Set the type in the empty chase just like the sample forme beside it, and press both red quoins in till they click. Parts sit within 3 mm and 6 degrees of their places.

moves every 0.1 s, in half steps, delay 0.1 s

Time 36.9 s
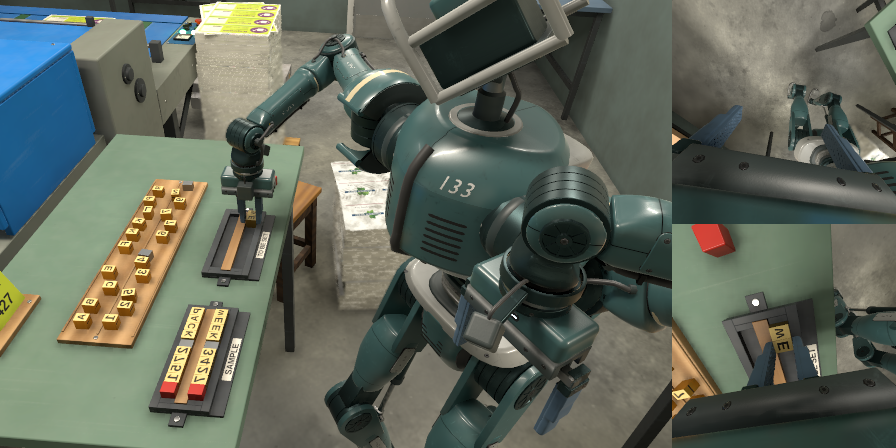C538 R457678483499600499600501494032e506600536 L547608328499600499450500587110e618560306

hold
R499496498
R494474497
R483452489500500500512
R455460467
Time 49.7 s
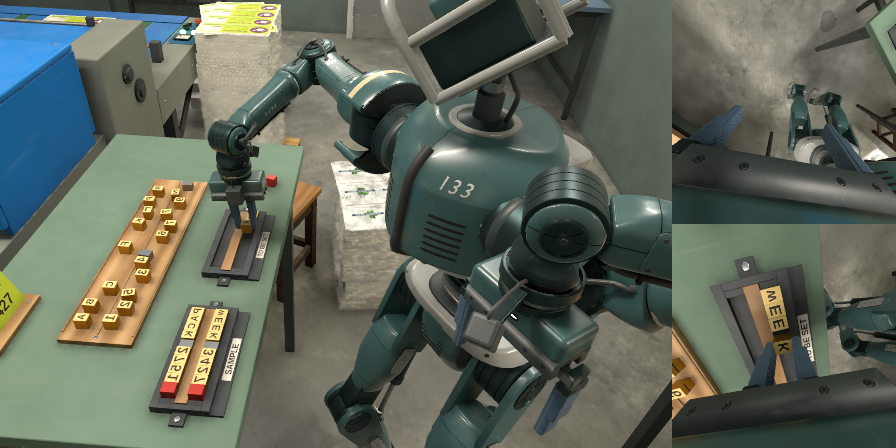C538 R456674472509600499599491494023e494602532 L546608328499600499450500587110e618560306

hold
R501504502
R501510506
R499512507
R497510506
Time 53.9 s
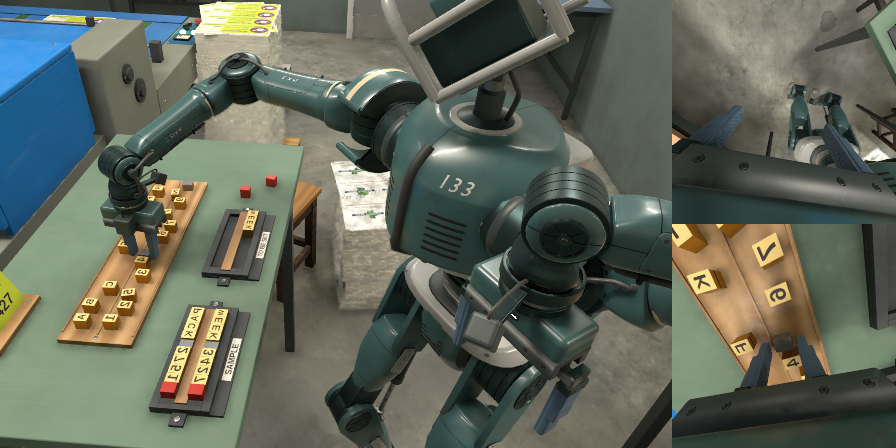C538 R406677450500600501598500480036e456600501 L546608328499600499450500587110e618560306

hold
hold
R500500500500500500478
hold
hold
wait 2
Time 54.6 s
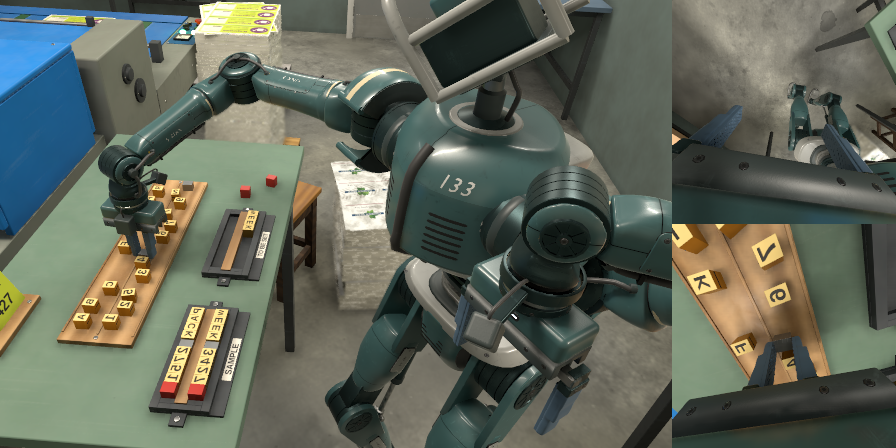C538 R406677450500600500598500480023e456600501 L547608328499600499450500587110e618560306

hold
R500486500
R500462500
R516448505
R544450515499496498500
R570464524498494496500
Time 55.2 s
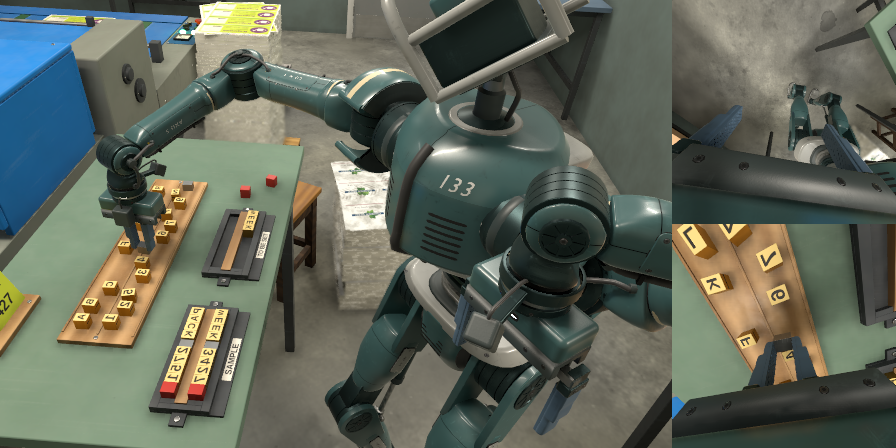C538 R409669451500600500598500481023e460598506 L546608328499600499450500587110e618560306

R586486529499494494500
R597502532499492494500
R599506533499492494500
R597504534499492494500
R597504534501492493500
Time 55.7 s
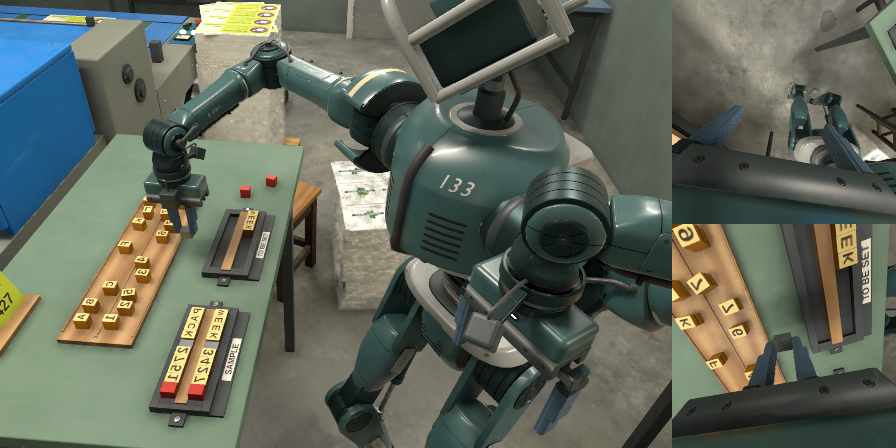C538 R430667458503600500599497487023e471599519 L546608328499600499450500587110e618560306

R597508532501494493500e566510544
R593512530499494494500e570512538
R572520525499494494500e555510527
R542532514e524504510
R514532506e505502502
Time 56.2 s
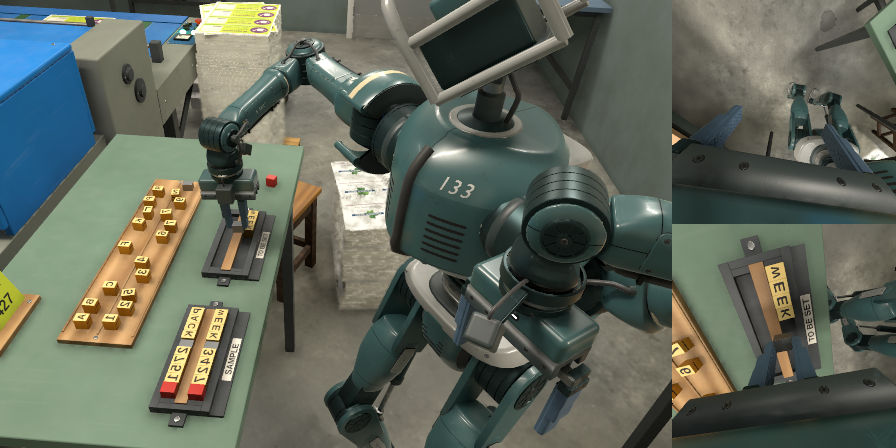C538 R455670467509600500599491493023e489601530 L547608328499600499450500587110e618560306

R504518500
hold
hold
hold
R500506504
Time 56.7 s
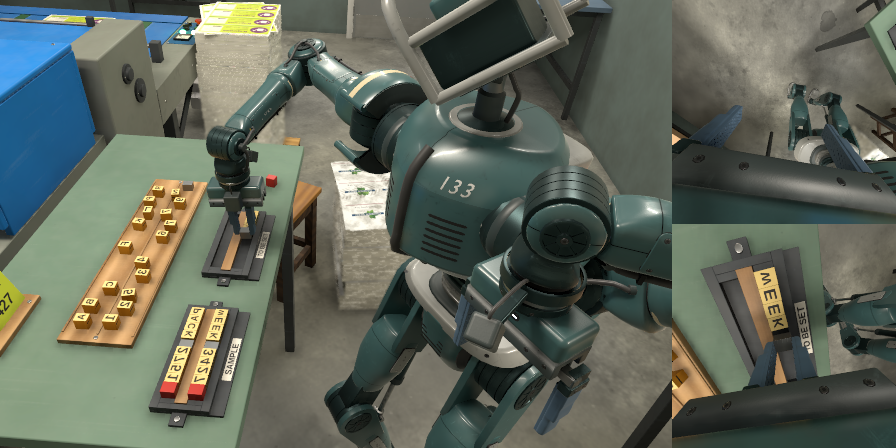C538 R456674467509600500599491494023e489602530 L547608328499600499450500587110e618560306

R500514509
R498512508
R496508505501500502500
R500510504501500511500
R503512505503500519500
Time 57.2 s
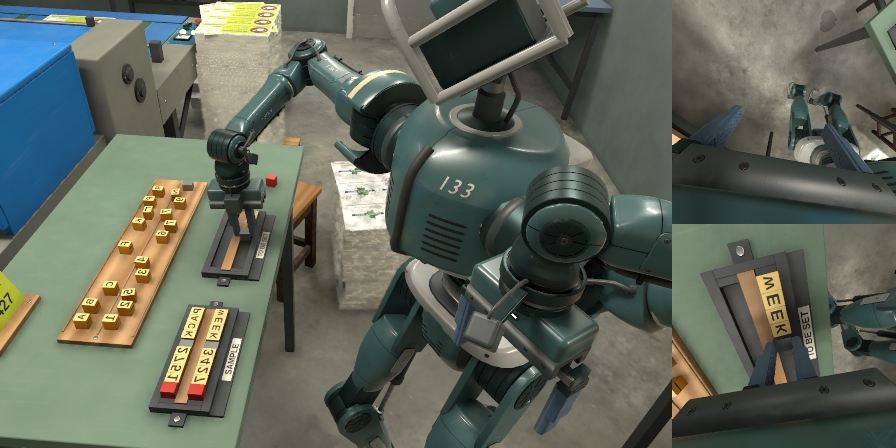C538 R456677469506600500600494493023e490602531 L546608328499600499450500587110e618560306

R504510503501498515500
R503508501
hold
hold
R500502500500502500510
R500502500500502500508
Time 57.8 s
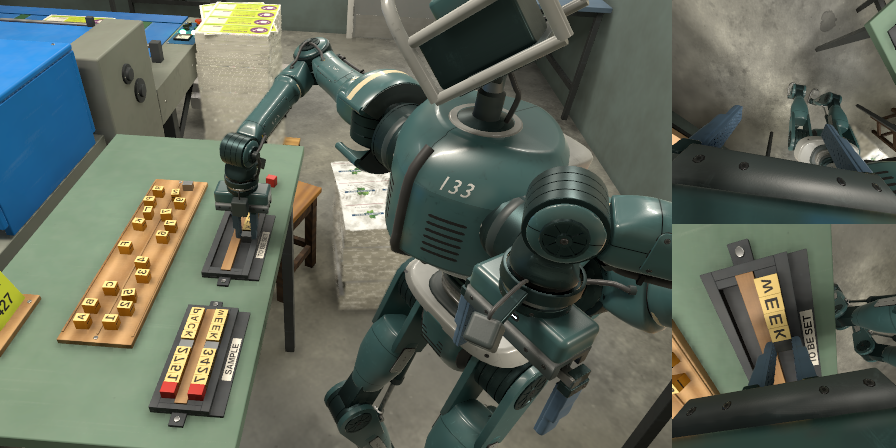C538 R456679469499600501600501494023e492602531 L547608328499600499450500587110e618560306

R500502500500500500500
hold
R500494500
R497474499
R492456493500500500513
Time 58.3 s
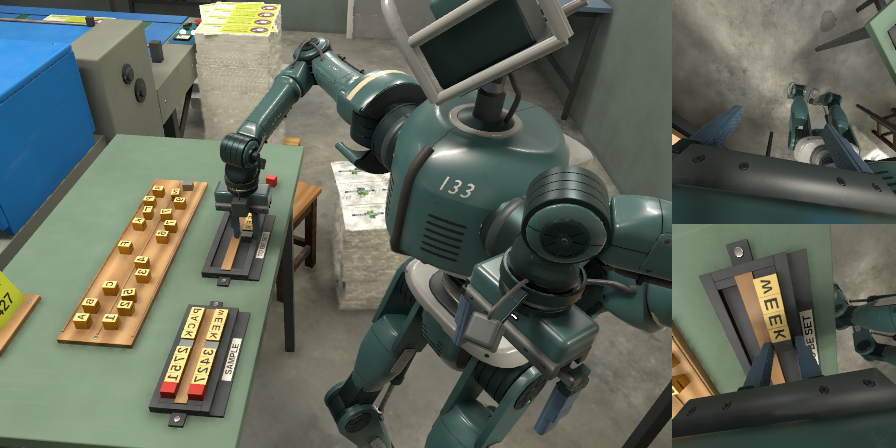C538 R456678469499600501600501494031e492602531 L547608328499600499450500587110e618560306

R465460473
R439474453
R422488442
R421496440500502500500
R421500440
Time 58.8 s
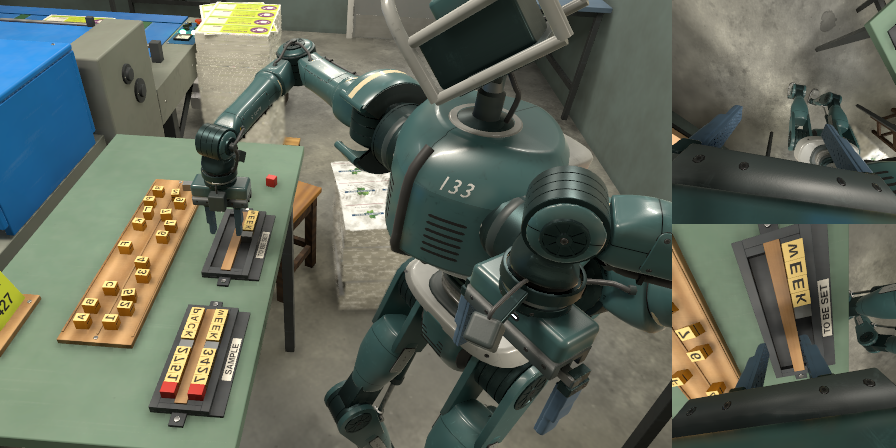C538 R445670461499600501600501494044e480601525 L546608328499600499450500587110e618560306

R421500440e424488434
R418498439500500500500e431486430 Le499498498
R418498439e438486426
R421500440e446492429
R425500445498502501500
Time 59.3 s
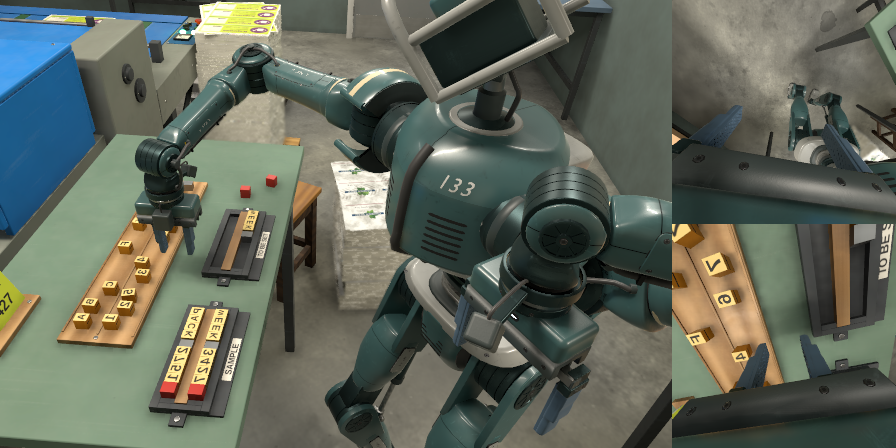C538 R421670442500600501600500493044e457597503 L547608328499600499450500587110e618560306

R443508456
R459514470
R478512484
hold
hold
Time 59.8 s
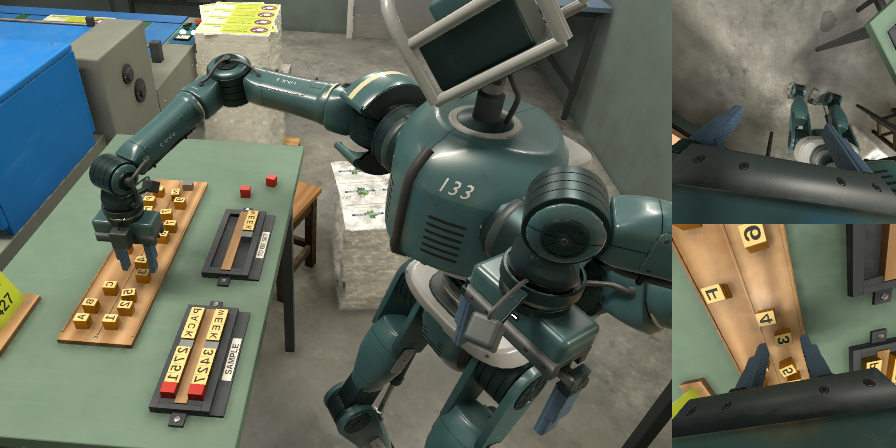C538 R409672433500600500600500492044e452598493 L546608328499600499450500587110e618560306

hold
hold
R501518502500500500492
R503534501500498500500
R503528501
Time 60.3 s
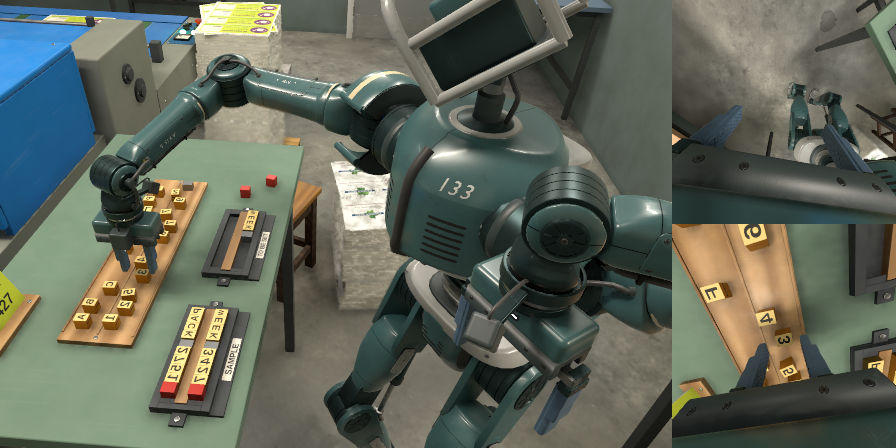C538 R409673434500600500600500492040e452599493 L547608328499600499450500587110e618560306

R500508500
hold
hold
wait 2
R500500500500500500479
hold
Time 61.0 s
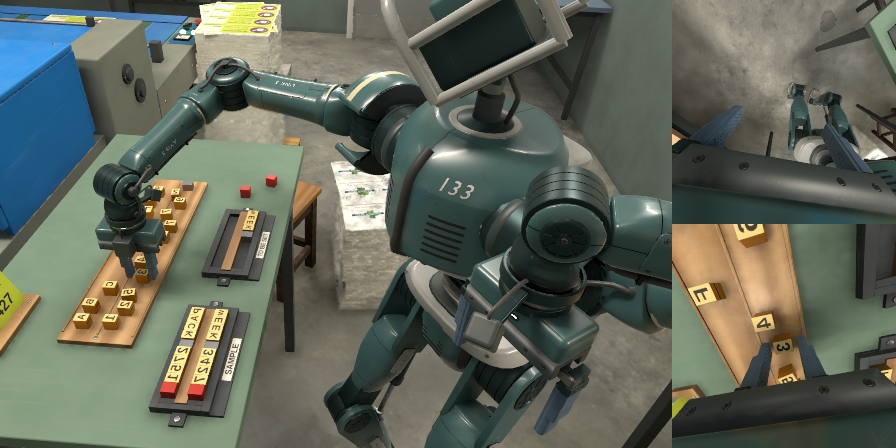C538 R410677434500600500600500493036e451600492 L547608328499600499450500587110e618560306

hold
hold
hold
hold
R500486500
R500462500
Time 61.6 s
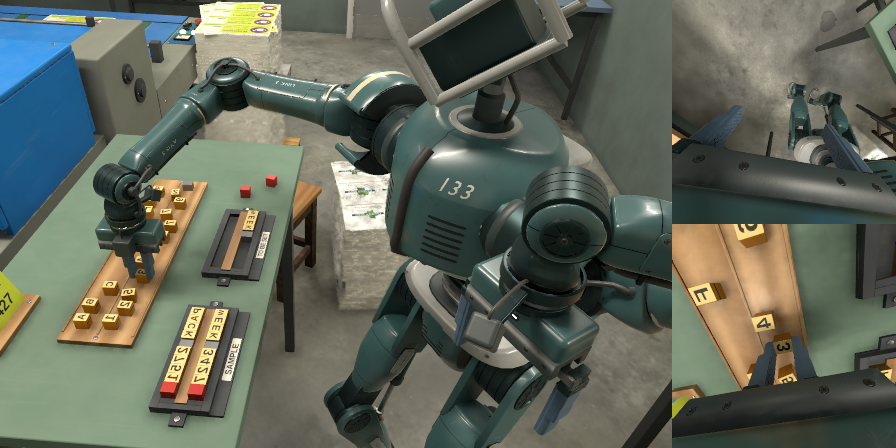C538 R410677434500600500600500493023e451600492 L547608328499600499450500587110e618560306

R514448509
R541450526501500497500
R567466541500500496500
R581486550499500494500
R587500553499500494500
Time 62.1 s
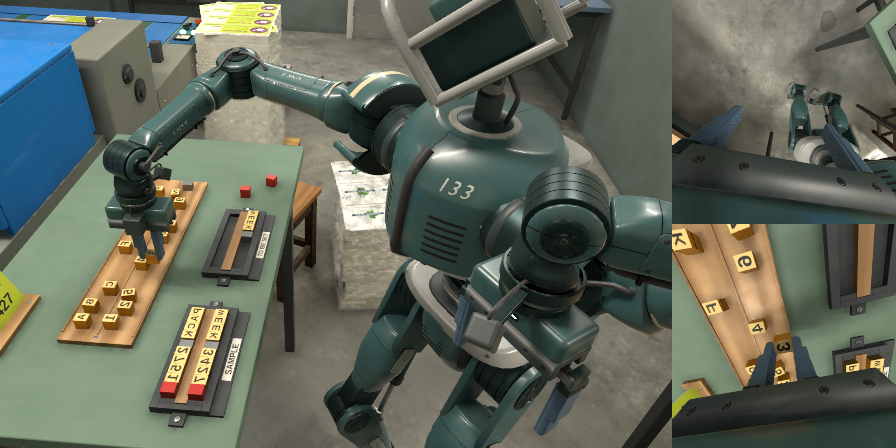C538 R418666439501600500600499493023e456597501 L547608328499600499450500587110e618560306

R588504555499500494500
R589504557501500493500
R591504556501498493500
R587508553499498494500
R585512552499500494500
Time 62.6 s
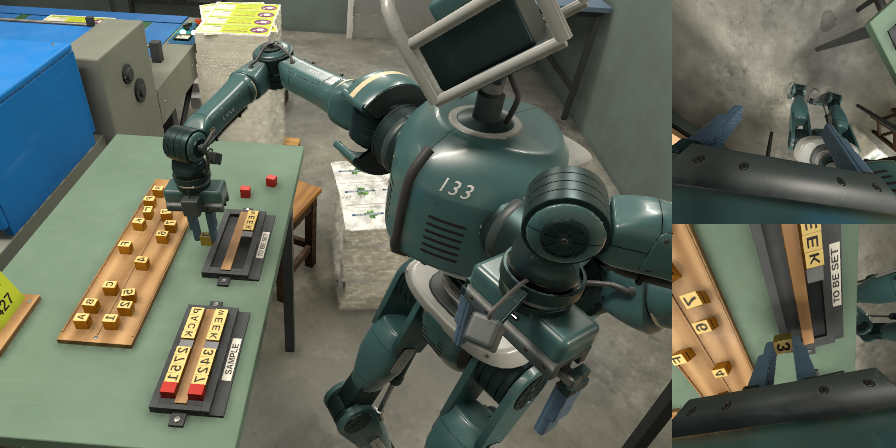C538 R444667455506600499600494494023e477600523 L546608328499600499450500587110e618560306

R568520543
R540532524501500497500
R516532509
R504516503
R500504500
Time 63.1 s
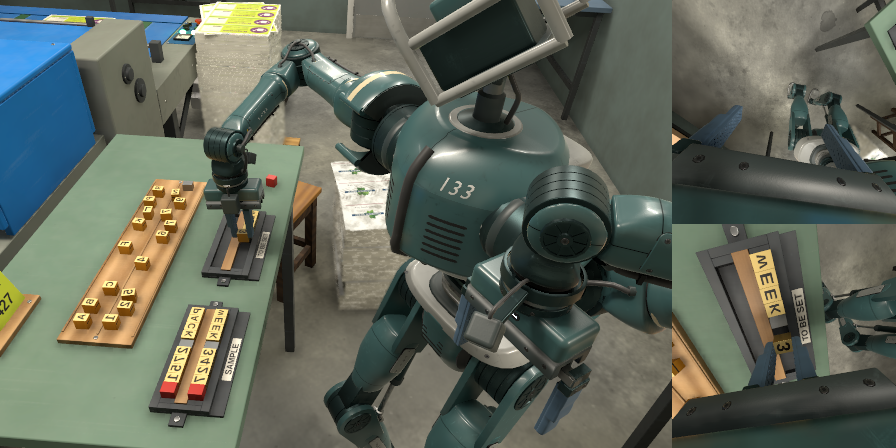C538 R456673463509600499599491494023e485601528 L546608328499600499450500587110e618560306

hold
hold
R499506503
R499514507
R498512508
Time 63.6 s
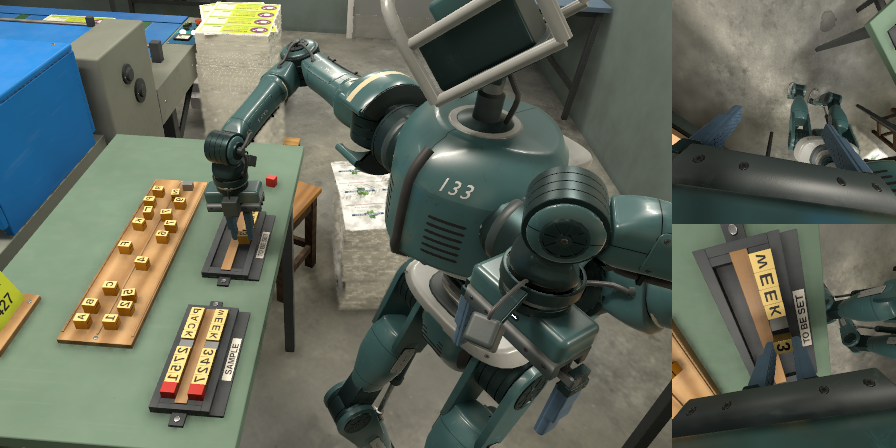C538 R456675464509600499599491494023e485601528 L547608328499600499450500587110e618560306

R497508506499500503500
R500510504501500511500
R503512505500500518500
R504510503499500514500
R503506501499500507500
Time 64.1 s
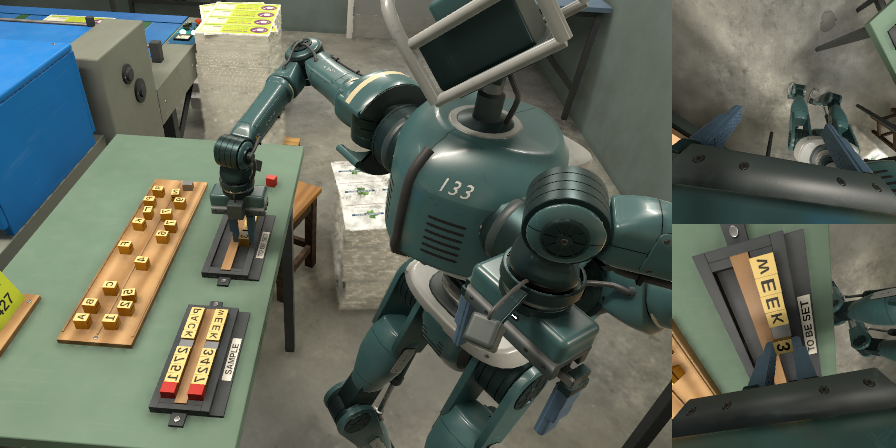C538 R456678465499600499600501494023e489601530 L547608328499600499450500587110e618560306

R500504500
hold
hold
R500500500500500500510
R500500500500500500509
hold
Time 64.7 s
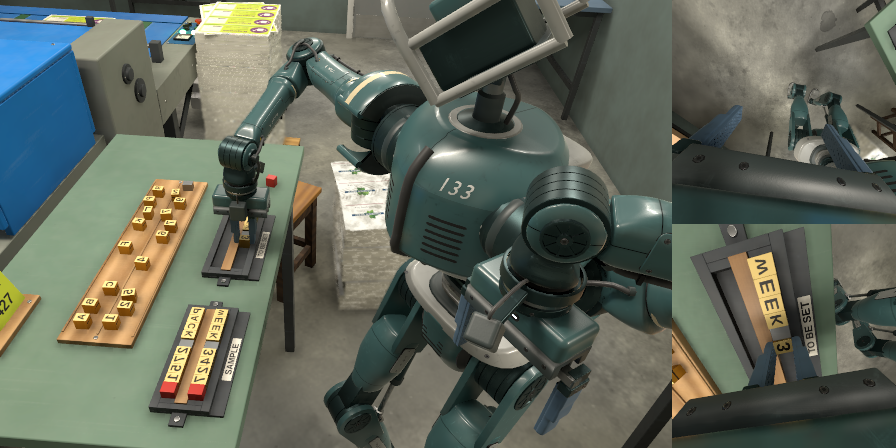C538 R456678465499600499600501494027e489601530 L547608328499600499450500587110e618560306

hold
R497486499
R494460497
R470454486500500500512
R432470470502502499500
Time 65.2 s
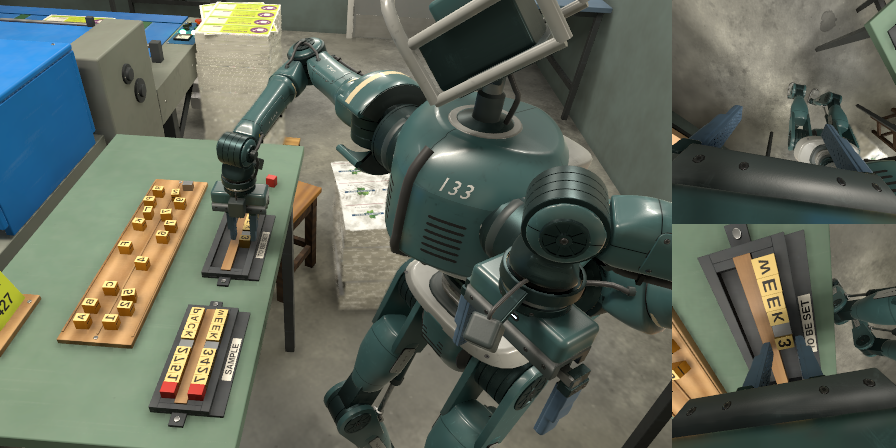C538 R455674465499600499600501494032e489601530 L546608328499600499450500587110e618560306

R406488459
R399496454e414490444
R400498456500502500500e422484439 Le500496500
R400498456500504500500e427484435
R398498457e434490431
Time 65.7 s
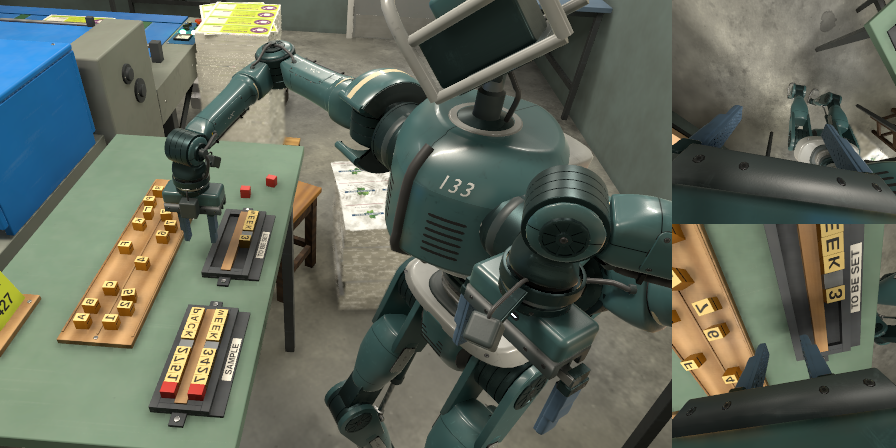C538 R432670454500600500600500492044e470599518 L546608328499600499450500587110e618560306

R400500456500502500500e438494426
R414504462e452498435
R435512471e466500448
R459514483501502502500
R483508493
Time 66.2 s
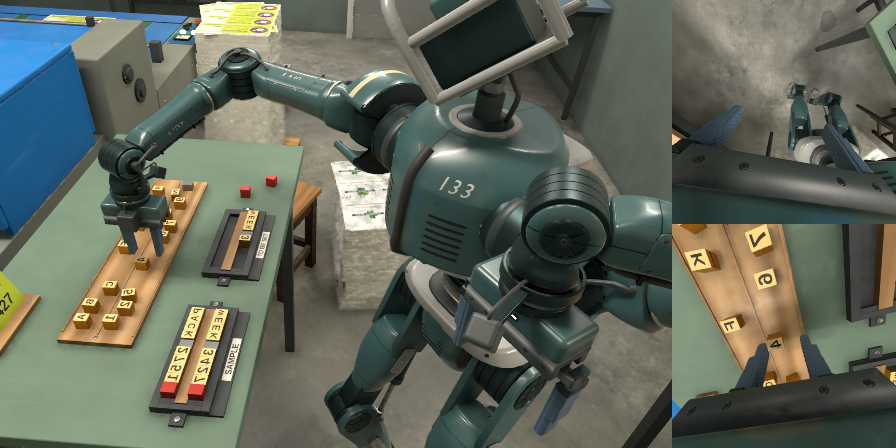C538 R409671444501600500600499490044e455598500 L546608328499600499450500587110e618560306

hold
R501500502
hold
hold
R500520500500498500492
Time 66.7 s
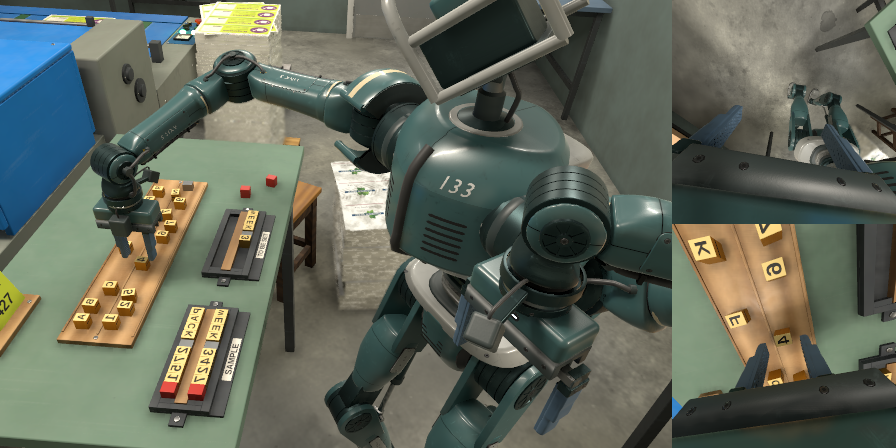C538 R406672443500600500599500489044e454598498 L547608328499600499450500587110e618560306

R500536500
R498528501
hold
hold
hold
hold
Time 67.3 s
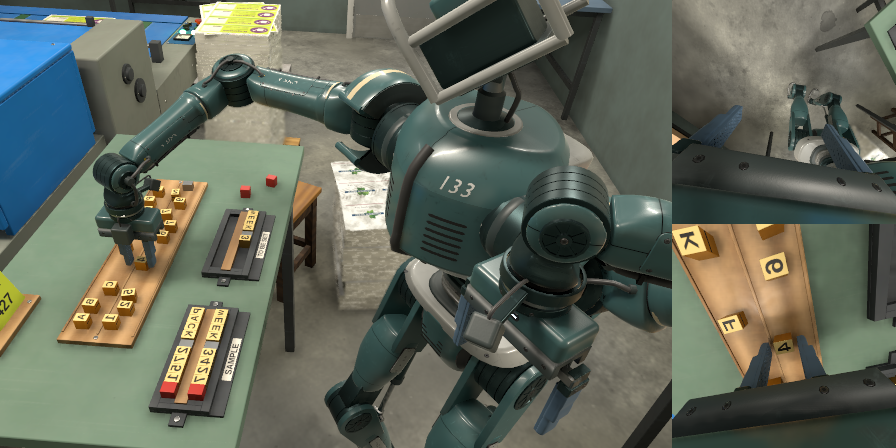C538 R406677443500600500600500490036e454600497 L547608328499600499450500587110e618560306

hold
R500500500500500500479
hold
hold
hold
hold
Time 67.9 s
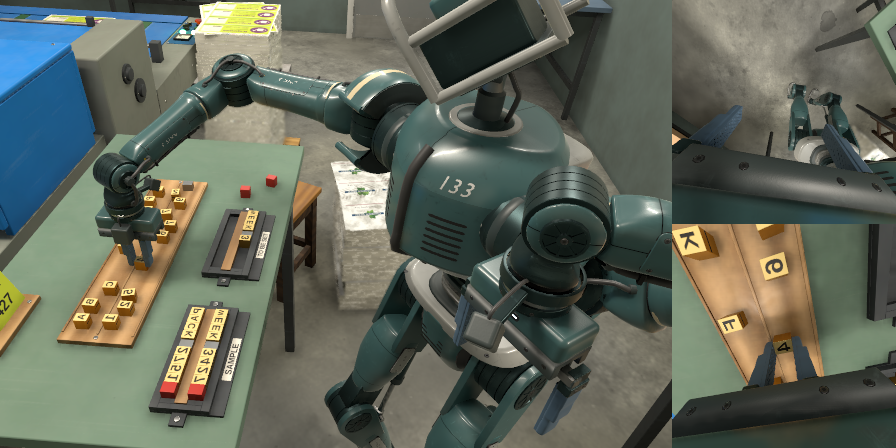C538 R406677443500600500600500490023e454600497 L547608328499600499450500587110e618560306

hold
R500488500
R500464500
R516448505
R542448511499500498500
R568464521500498496500
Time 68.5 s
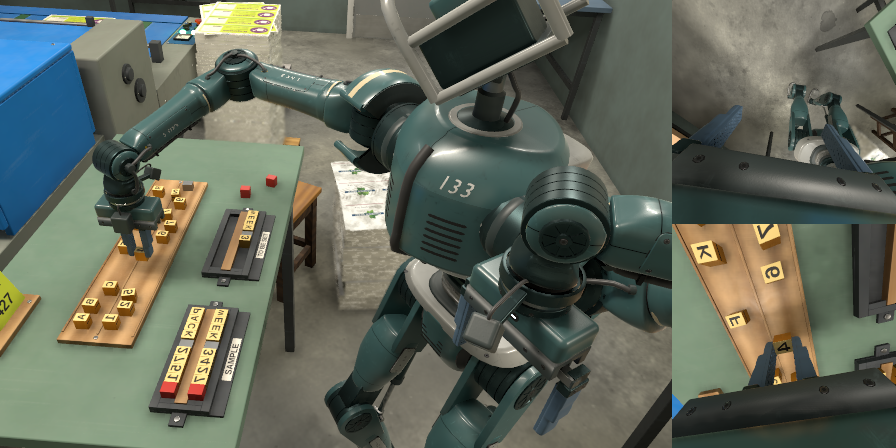C538 R409669444500600500600500490023e455598499 L546608328499600499450500587110e618560306

R585484527499498494500
R595500529499498494500
R596504528499498494500
R596506528501498493500
R597504530501498493500
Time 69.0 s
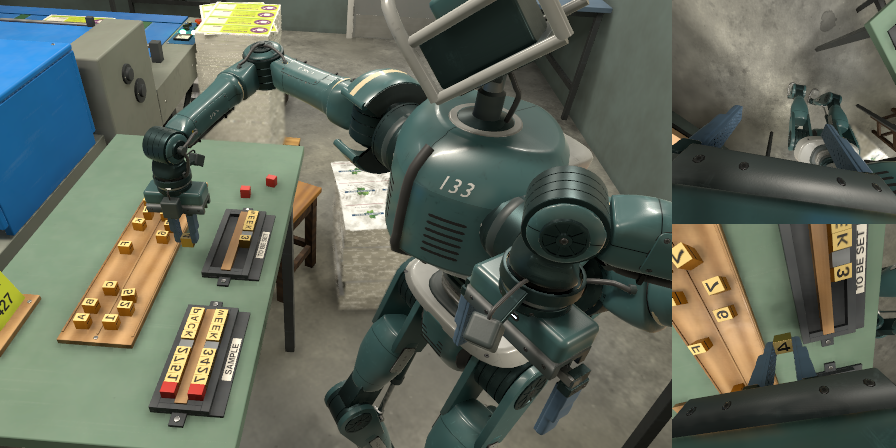C538 R435667452505600500600495492023e469599516 L547608328499600499450500587110e618560306

R595508529499498494500
R591512526499498494500
R570522521
R541532512500500496500
R516530505
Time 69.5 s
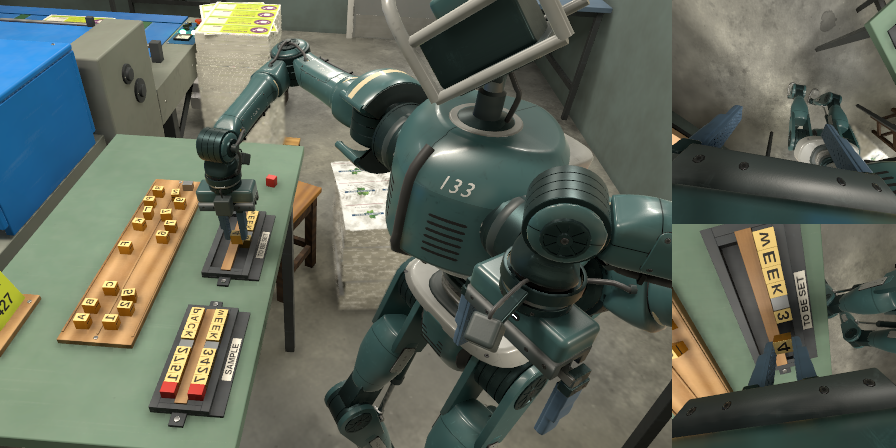C538 R454670458508600499599492494023e480600525 L547608328499600499450500587110e618560306

R503516501
R500504500
hold
hold
R500508504
R500514509
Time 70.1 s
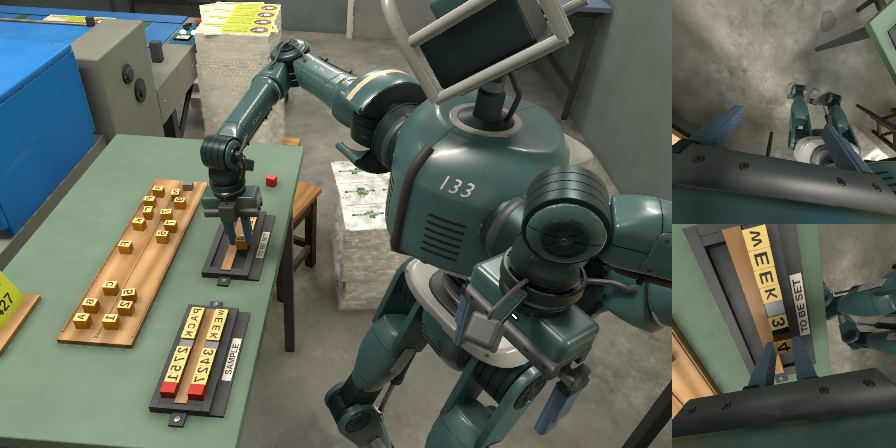C538 R455674458510600499599490494023e480601525 L547608328499600499450500587110e618560306

R500512509
R497506506499500503500
R498508505499500512500
R505512504501498520500
R504512503501500515500
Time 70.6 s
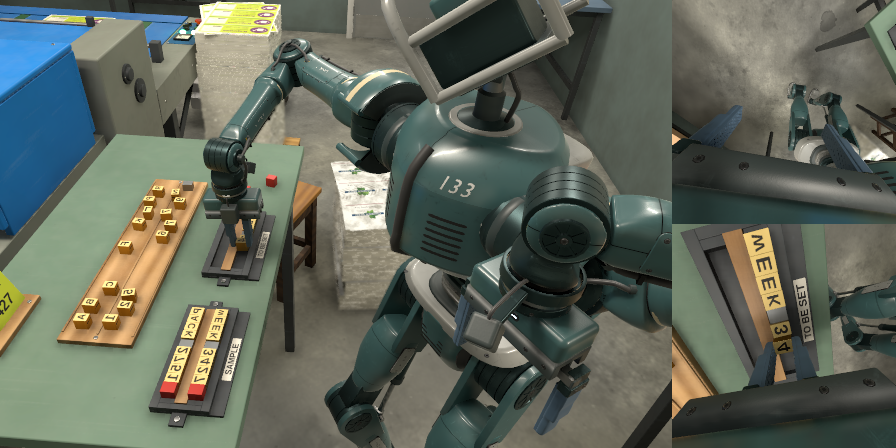C538 R455677460504600499600496494023e483601527 L547608328499600499450500587110e618560306

R503508501501500506500
R500504500
hold
hold
R500500500500500500510
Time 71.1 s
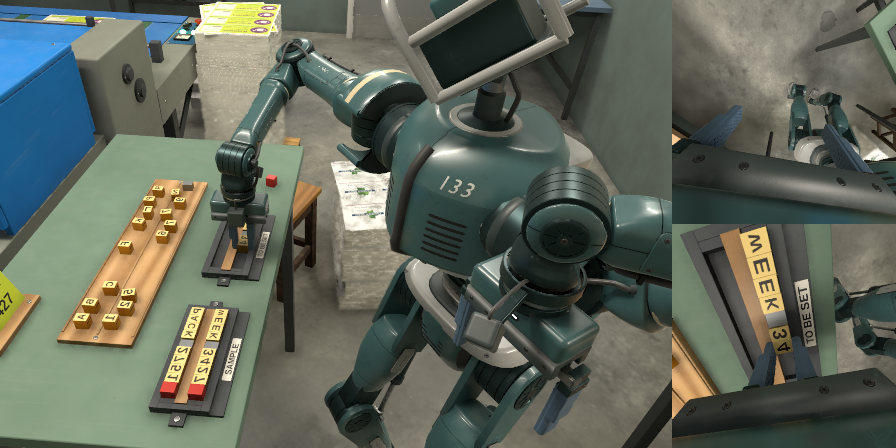C538 R456678460499600500600501494023e483601527 L547608328499600499450500587110e618560306

R500500500500500500509
hold
hold
R498486496
R494460494
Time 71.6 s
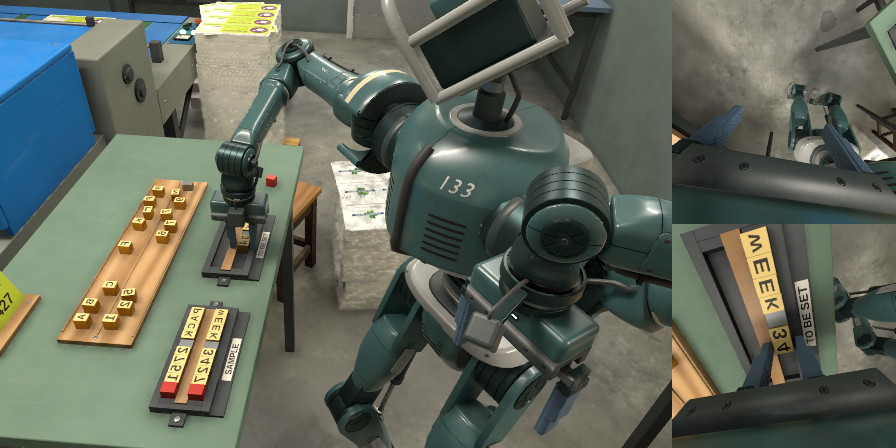C538 R456678460499600500600501494032e483601527 L547608328499600499450500587110e618560306

R475452475500500500512
R447468447
R425488427e411490434 Le498500501
R419496421e409484419
R419496421500502500500
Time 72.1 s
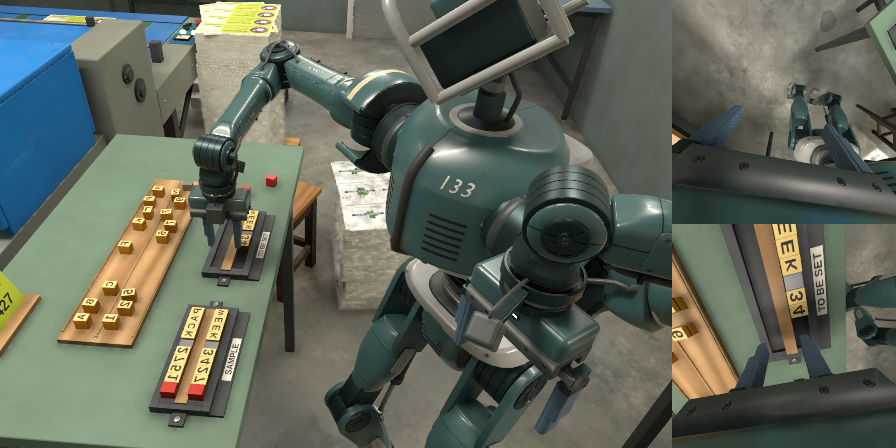C538 R446671450499600500600501494044e472600519 L547608328499600499450500587110e618560306

R422500421
R422500421
R421500420500500500500
R421500420
R420498422e460496403
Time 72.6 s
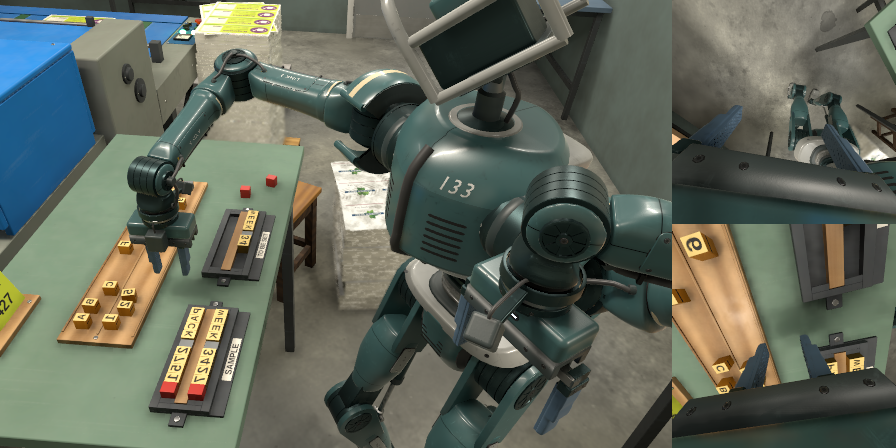C538 R424670428500600500600500493044e453597495 L546608328499600499450500587110e618560306

R430504433
R447512447
R467516468
hold
R497502499
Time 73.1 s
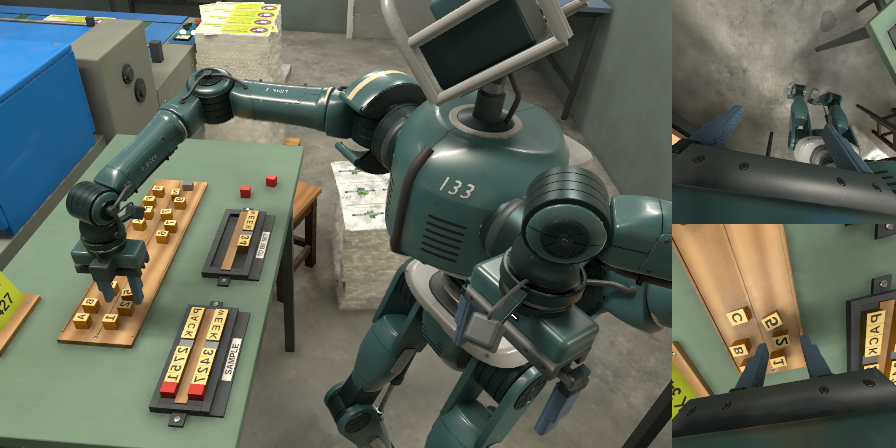C538 R408672412500600500600500493044e446599475 L546608328499600499450500587110e618560306

hold
hold
R501518502500500500492
R501534502
R501528502
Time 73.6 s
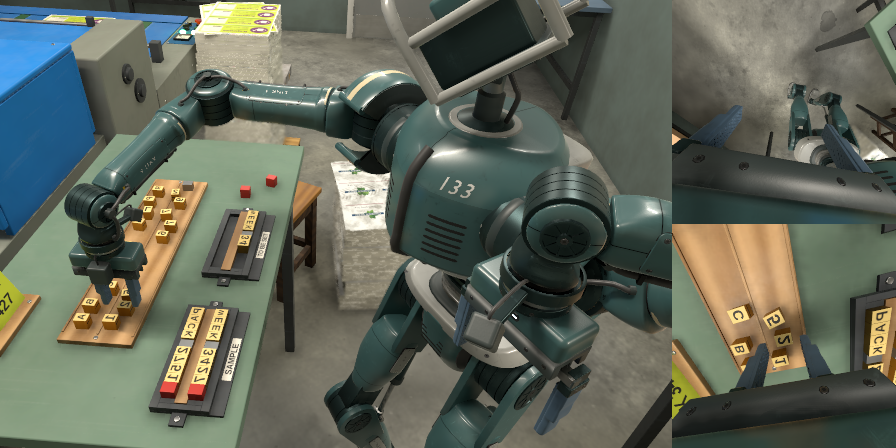C538 R408675412500600500600500493036e445601474 L547608328499600499450500587110e618560306

hold
hold
hold
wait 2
R500500500500500500479
hold
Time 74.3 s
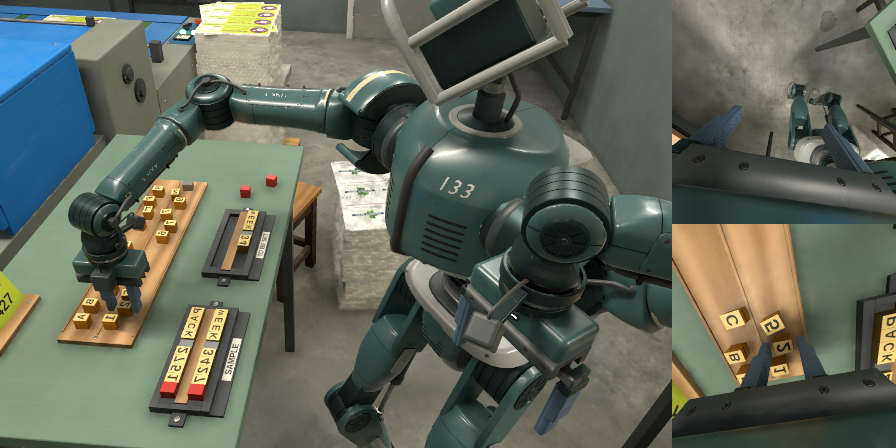C538 R408677412500600500600500493036e445601474 L547608328499600499450500587110e618560306

hold
hold
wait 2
R499486498
R499464498
R512448510
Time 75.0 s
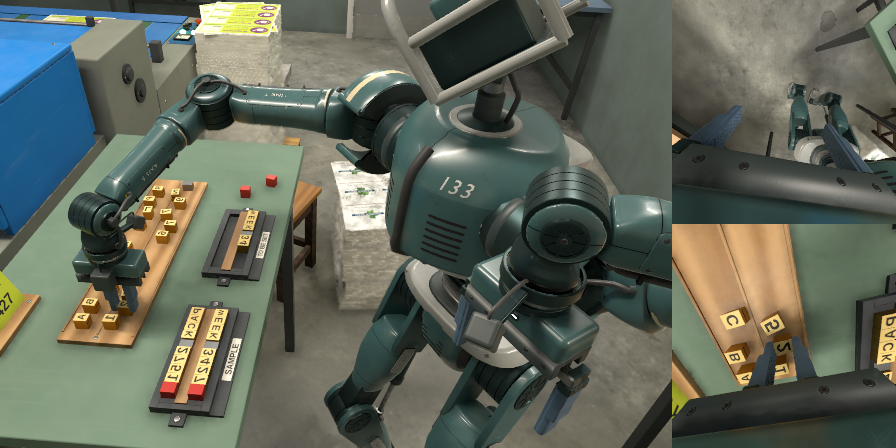C538 R408675412500600500600500493023e446600474 L546608328499600499450500587110e618560306

R535448531501500497500
R555462548500500496500
R568484559500500496500
R575500564500500496500
R577504568499500494500e538498580
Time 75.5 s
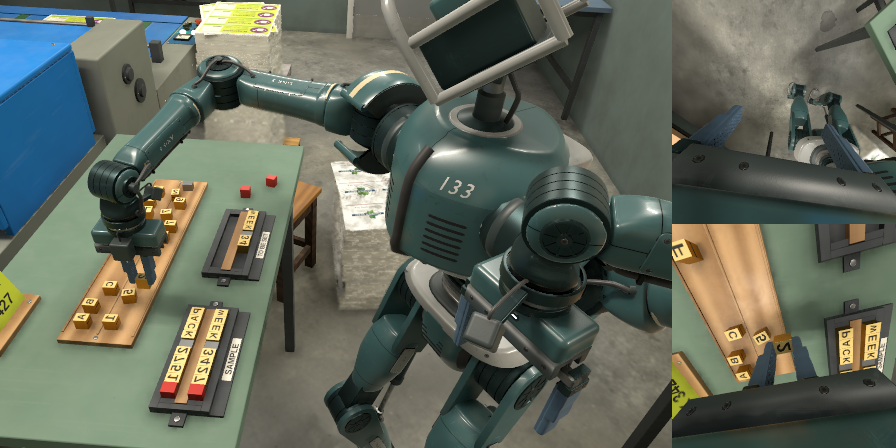C538 R420666423502600500600498493023e451596492 L547608328499600499450500587110e618560306

R577504568499500494500e542496575
R577504568501500493500
R577506568
R577504568500498496500
R576506566499498494500
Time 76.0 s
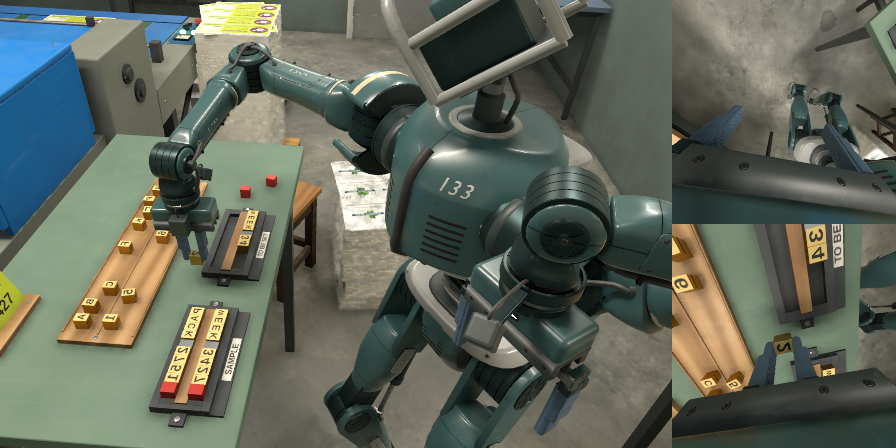C538 R439667439506600500600494494023e462597509 L546608328499600499450500587110e618560306

R572510563499500494500
R556520550
R531534529501500497500
R513532511
R502516504
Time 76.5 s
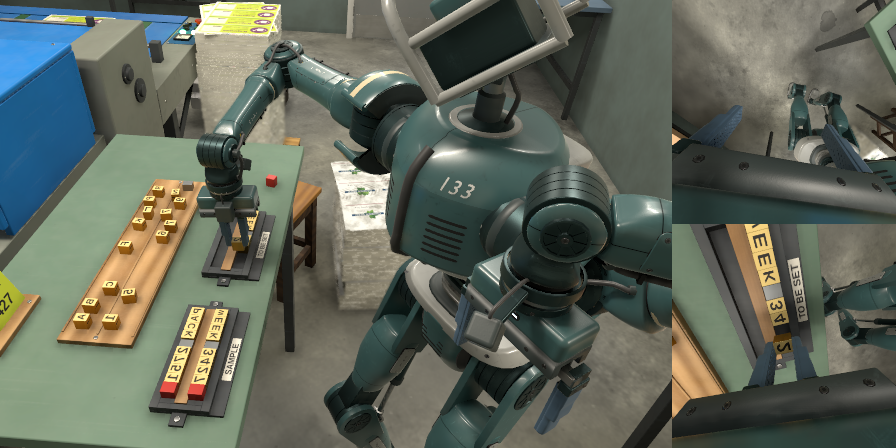C538 R455671454509600499599491494023e476601523 L547608329499600499450500587110e618560306

hold
R500498500500500500490
hold
R499500498
hold
hold
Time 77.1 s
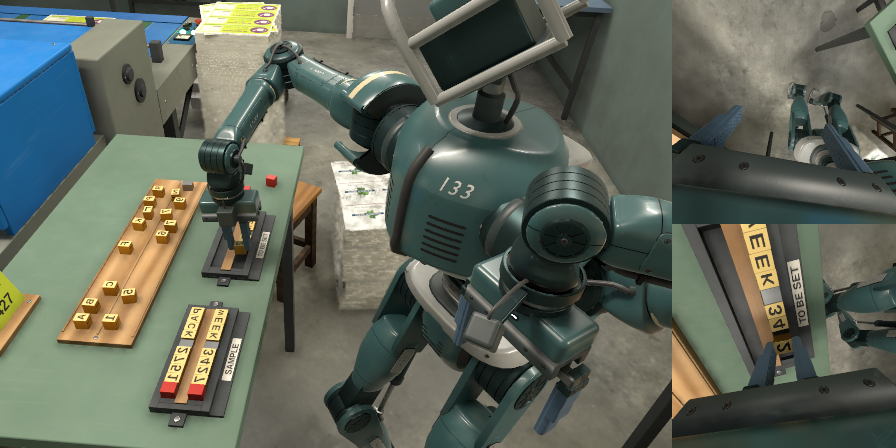C538 R455674454509600499599491494023e476601523 L547608328499600499450500587110e618560306

hold
R502506504
R501514506
R499512507
R497508506499500503500
R498510505499500512500
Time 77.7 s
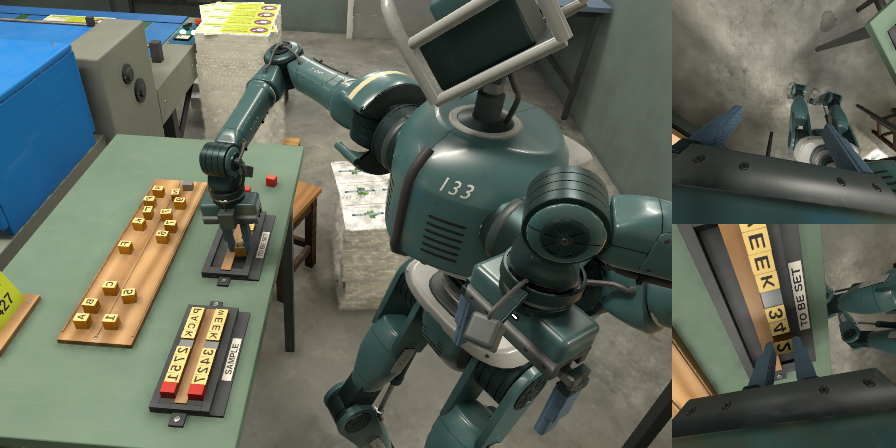C538 R455676455509600499599491494023e477601523 L547608328499600499450500587110e618560306

R504512503500500518500
R504510503501500515500
R501508502
hold
hold
